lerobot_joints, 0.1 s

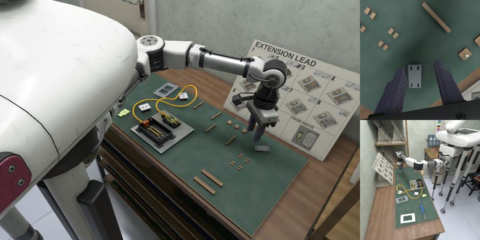R joints -3 99 91 93 -99 -90 -34, 630 -375 82, 0 2 -100, 83 55 1, 38. Torso joints 553. Base. Camera -12 -348 636, 71 27 -65, 37 -93 2
{"j1.pos": -2.6, "j2.pos": 98.9, "j3.pos": 90.8, "j4.pos": 93.0, "j5.pos": -98.9, "j6.pos": -89.9, "j7.pos": -33.9, "grip.pos": 35, "t1.pos": 552.8, "forward.pos": 0.0, "left.pos": 0.0, "turn_left.pos": 0.0}

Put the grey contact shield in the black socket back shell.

{"j1.pos": 1.1, "j2.pos": 97.8, "j3.pos": 90.6, "j4.pos": 88.5, "j5.pos": -97.3, "j6.pos": -90.4, "j7.pos": -21.8, "grip.pos": 35, "t1.pos": 552.8, "forward.pos": -0.1, "left.pos": 0.1, "turn_left.pos": 0.0}
